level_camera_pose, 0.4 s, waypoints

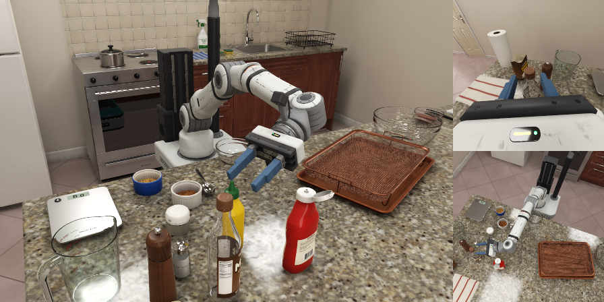R 39 334 581, -64 36 -68, -73 -1 68, 50. Camera 589, 1 43 90, 100 -1 0
R510583395436536432427499568050

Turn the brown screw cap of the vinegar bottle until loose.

R500589387435534432427499569050
